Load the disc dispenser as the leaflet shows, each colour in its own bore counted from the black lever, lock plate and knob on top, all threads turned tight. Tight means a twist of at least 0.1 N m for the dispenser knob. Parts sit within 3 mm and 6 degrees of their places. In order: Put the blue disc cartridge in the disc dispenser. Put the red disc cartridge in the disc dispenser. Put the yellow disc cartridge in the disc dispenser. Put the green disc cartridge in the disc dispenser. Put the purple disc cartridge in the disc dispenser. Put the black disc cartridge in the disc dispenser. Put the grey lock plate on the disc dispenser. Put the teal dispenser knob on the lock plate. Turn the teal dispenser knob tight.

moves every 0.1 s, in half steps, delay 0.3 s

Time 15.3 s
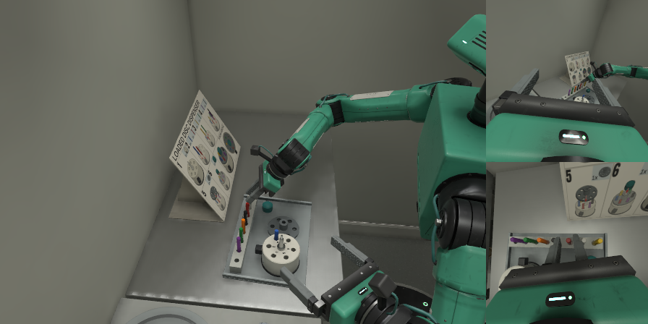C539 R498717466439579501502500600025e576688545 L526643353442507581582503558110e588726311

hold
R502498500
hold
R500502500
R496510501
R493520503
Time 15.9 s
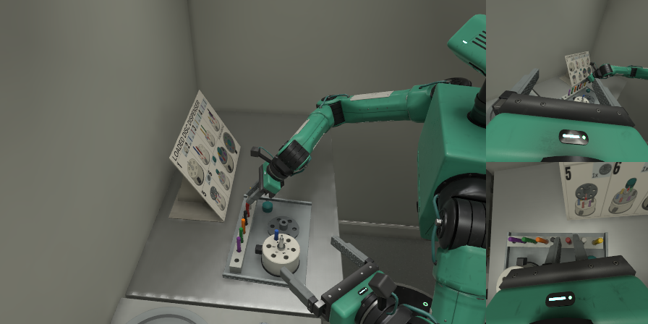C539 R498718466439579501502500600025e576688546 L526643353442507582582503557110e588726311

R491530502
R491530502
R496522501
R500512502
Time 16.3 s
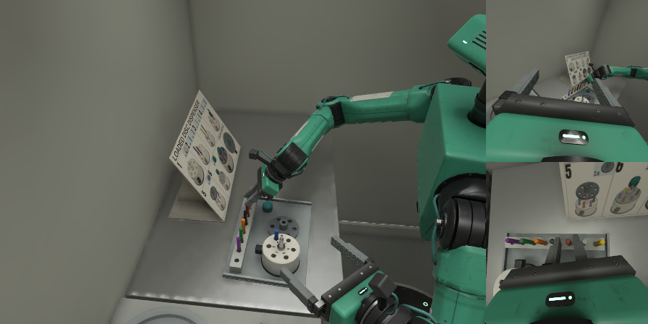C539 R497721466439579501502500600025e576689545 L526643353442507581582503558110e588726311

R502506500
hold
hold
R502498502500500500484
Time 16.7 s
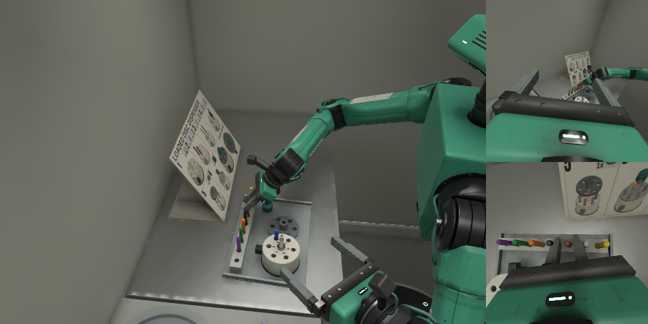C539 R496726466439579501502500600025e577691544 L526643353442507581582503558110e588726311

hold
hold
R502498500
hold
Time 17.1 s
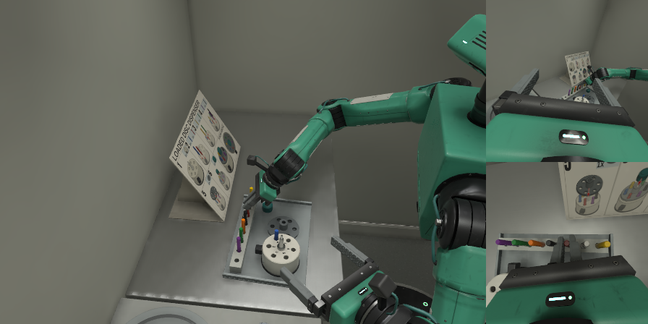C539 R496726466439579501502500600011e577692544 L526643353442507581582503558110e588726311

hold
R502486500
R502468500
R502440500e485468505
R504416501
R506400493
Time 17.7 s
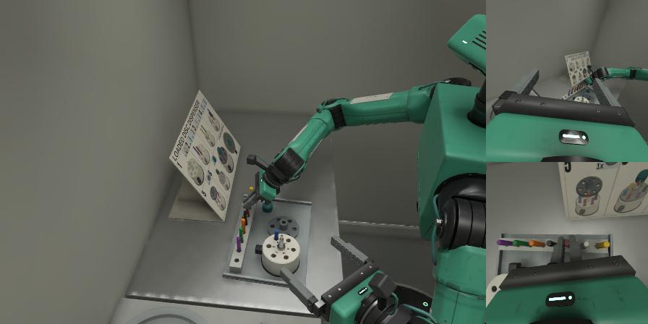C539 R495724466439579501502500600011e577691544 L526643353442507581582503558110e588726311

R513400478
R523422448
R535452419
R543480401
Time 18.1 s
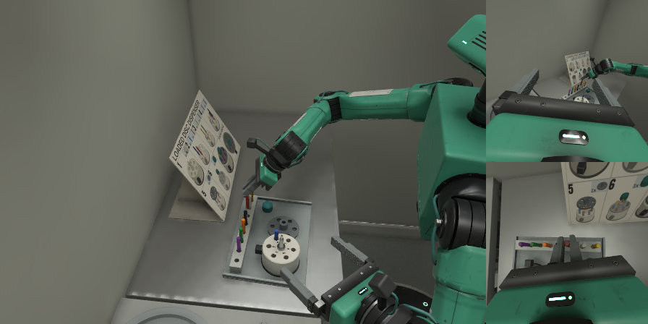C539 R496707465439579501502500600011e573684545 L526643353442507581582503558110e588726311

R545496399e459494424
R546502397e457474430
R543504403e457456432
R534518425e468462446
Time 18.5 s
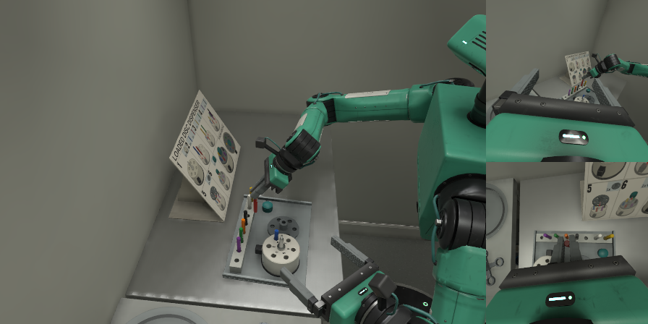C539 R503698447439579501502500600011e565679534 L526643353442507581582503558110e588726311

R525534450e485492462
R513534478e497510483
R507526493
R504516501
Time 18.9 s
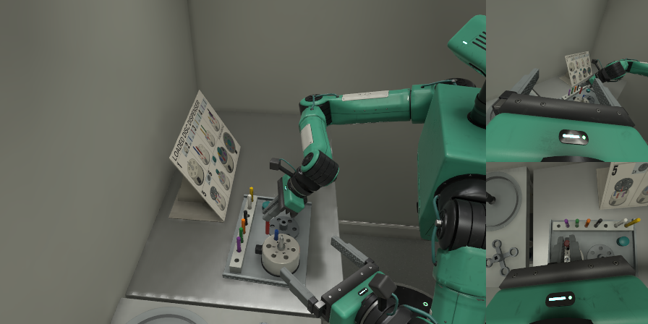C539 R510702429439579502502499600011e556673520 L526643353442507581582503558110e588726311

R502508500
hold
hold
hold
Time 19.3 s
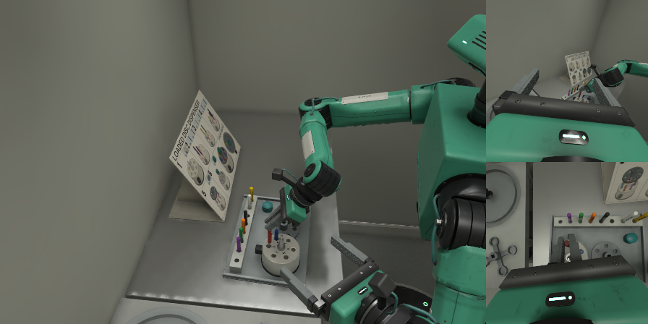C539 R511707427439579501502500600011e556675518 L526643353442507582582503557110e588726311

R502506502
R501514504
R499520504
R500522502
R502528502
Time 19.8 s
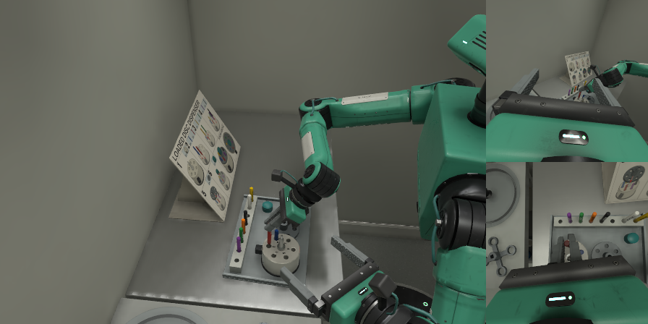C539 R511708427439579501502500600011e556675518 L526643353442507581582503558110e588726311

R502532502
R502540502
R504544501
R504536501
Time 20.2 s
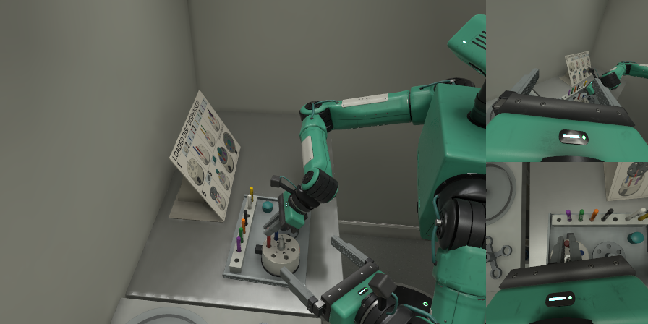C539 R511714428439579501502500600011e557678518 L526643353442507581582503558110e588726311

R504524501
R502512502
R502506502
hold
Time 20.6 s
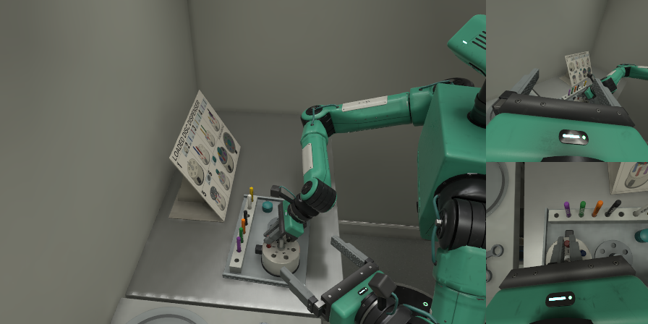C539 R511722428439579501502500600011e559682518 L526643353442507581582503558110e588726311

hold
R502502502500500500509
hold
hold
R502498500
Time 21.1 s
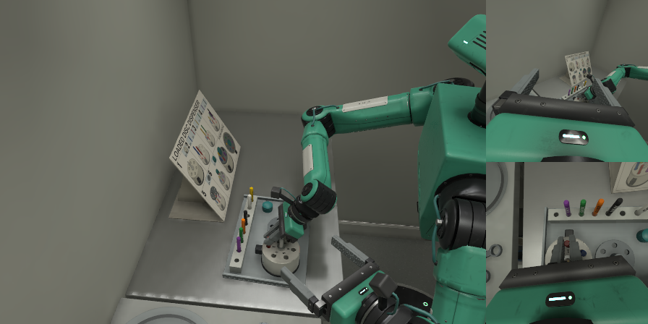C539 R511723428439579501502500600011e559683519 L526643353442507581582503557110e588726311

R502496500
R502486500
R502472500
R504448501
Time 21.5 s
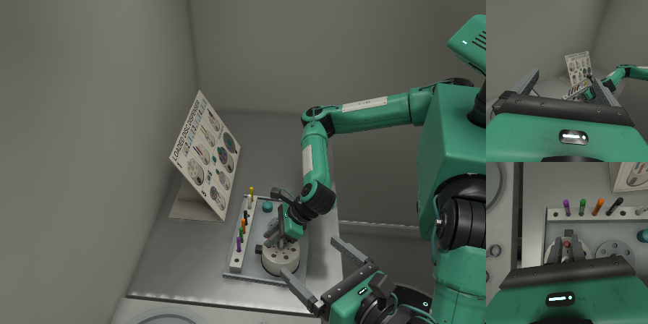C539 R511724428439579501502500600020e559683519 L526643353442507581582503558110e588726311

R503432507500500500505
R497438536
R489460571500498502500
R486482595500496502500
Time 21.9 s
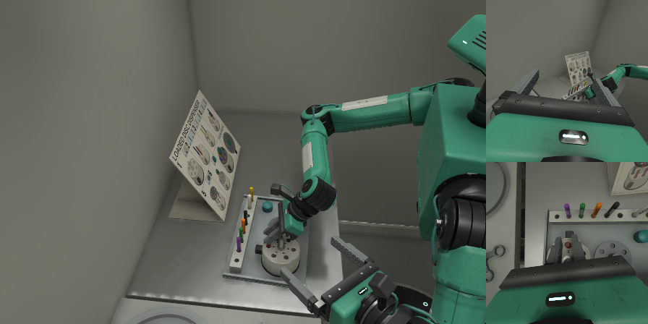C539 R511718428439579501502500600020e558681519 L526643353442507581582503558110e588726311

R485496603500494502500
R485500603e546486591
R485502601500496502500e550484586
R485502601502496502500
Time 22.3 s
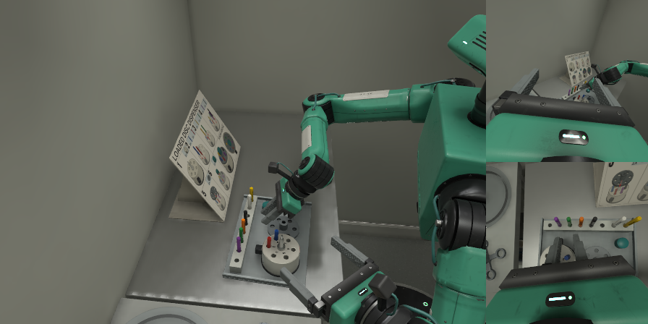C539 R509709440438579500500500600025e561676530 L526643353443507582582503557110e588726311

R485502603500496502500
R485504601500496502500
R488510596500496502500
R491522574
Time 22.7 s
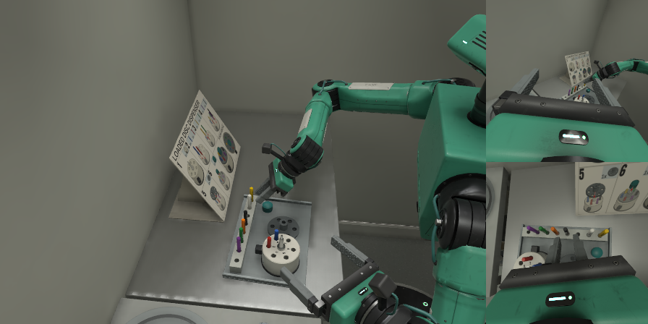C539 R505710461437578498497500600025e572673549 L526643353442507582582503557110e588726311

R494530550500498500500
R497528524
R500520510
R502512502e500500500
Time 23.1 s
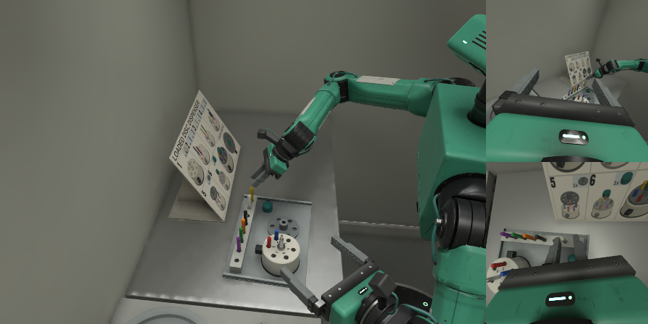C539 R502712480437577496494500600025e584673562 L526643353442507582582503557110e588726311

R502506500
hold
R504500501
hold
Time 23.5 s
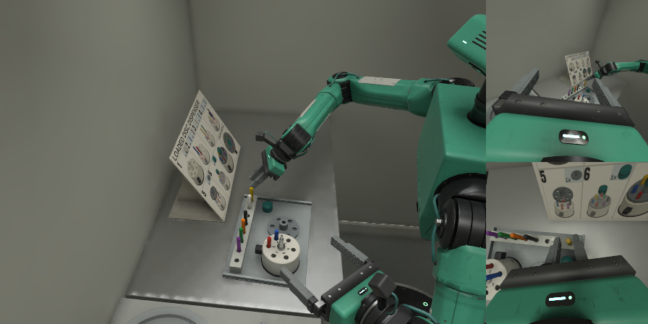C539 R502717483437578496494500600025e587675563 L526643353442507581582503558110e588726311

hold
R498506502
R494514501
R492526500
R492530500
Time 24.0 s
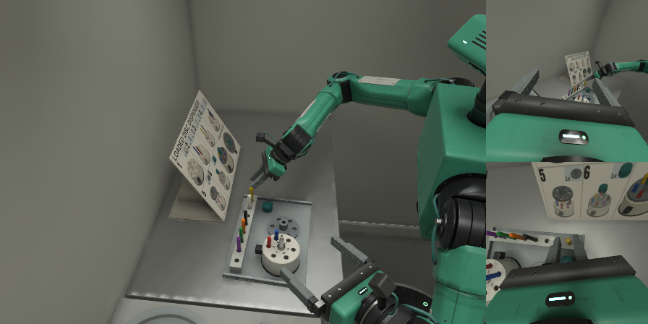C539 R502718483437578496494500600025e587674564 L526643353442507582582503557110e588726311

R496526501
R500516502
R502508502
R502506500
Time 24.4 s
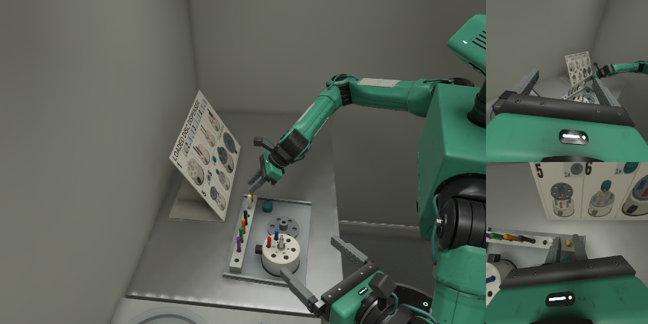C539 R500723483437578496494500600025e586677562 L526643353442507581582503558110e588726311

hold
hold
R502498500500500500484
hold
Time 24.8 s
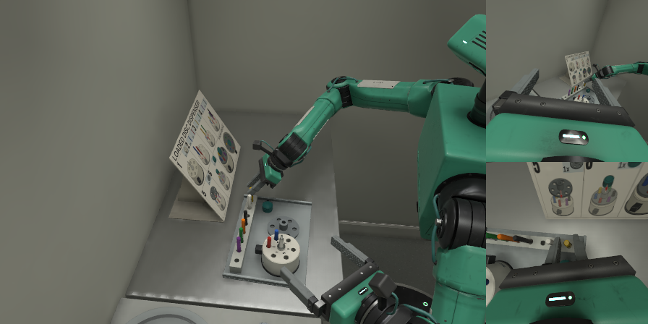C539 R499725483437578496494500600025e587679562 L526643353442507581582503558110e588726311

hold
hold
hold
R502498502500500500497
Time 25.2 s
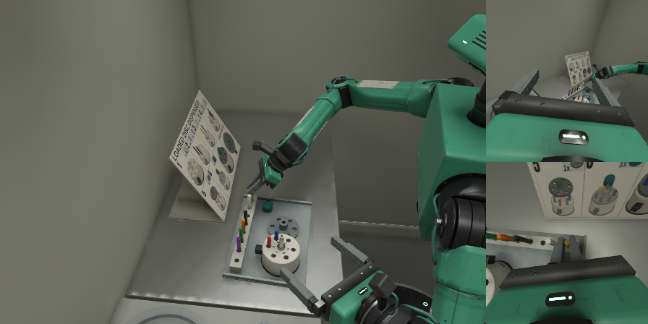C539 R499726483437578496494500600011e587679562 L526643353442507581582503558110e588726311

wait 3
R502486500
R504470501
R504446501
R502424500e489460506
R503406496e485450505
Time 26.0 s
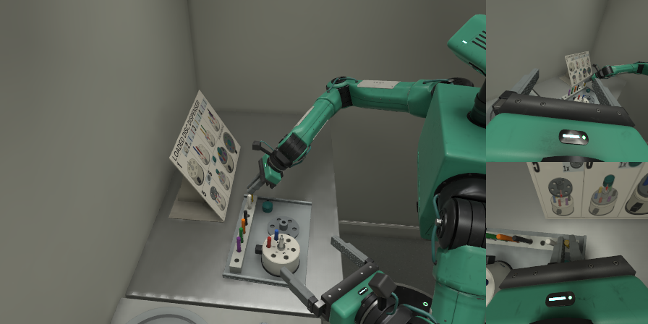C539 R499725483437578496494500600011e586678562 L526643353442507581582503557110e588726311

R509402488e482450500
R522418462e472462486
R536444436e461478470
R546470416e454494456
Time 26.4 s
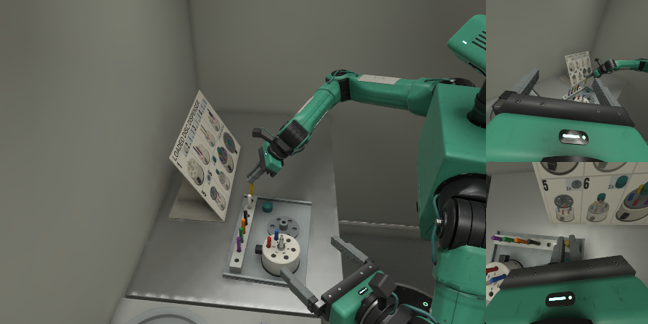C539 R499711483437578496494500600011e585671563 L526643353442507581582503558110e588726311

R550490408e452508447
R552500407e451510443
R552502409
R552500409
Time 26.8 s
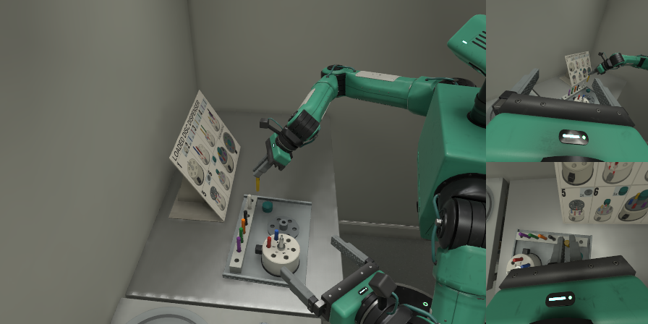C539 R506698471437578496494500600011e577666558 L526643353442507581582503558110e588726311

R552500409
R552502409
R548506414
R538520436
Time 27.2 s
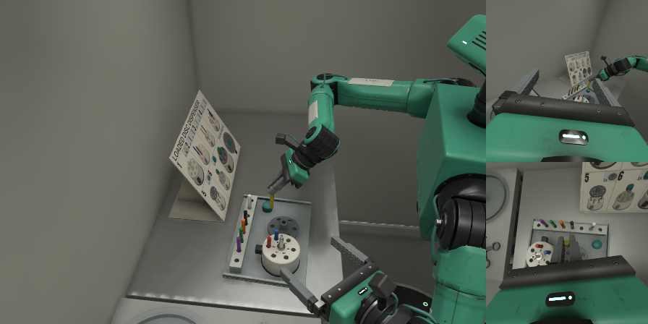C539 R516699452437578496494500600011e567668544 L526643353442507581582503558110e588726311

R524534464
R511532486
R505524497
R502512500500500502500
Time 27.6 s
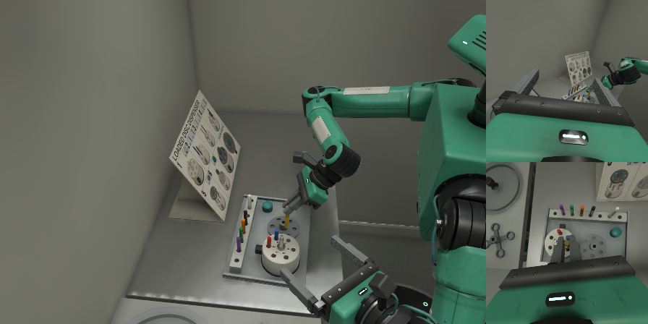C539 R525701434437578496494500600011e559671528 L526643353442507581582503558110e588726311

R504506501
hold
hold
hold
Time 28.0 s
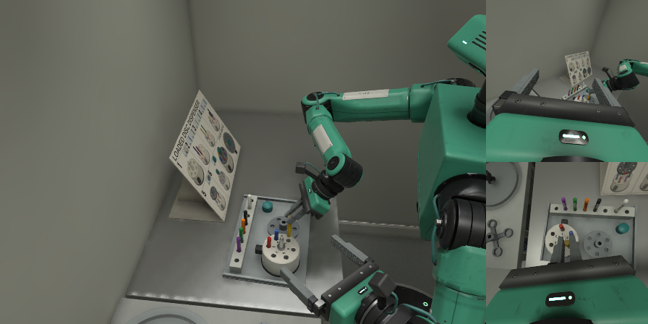C539 R526706432437577496494500600011e559674526 L526643353442507581582503557110e588726311

R502508500
R502516500
R504522501
R504522501
R502526502e504508503
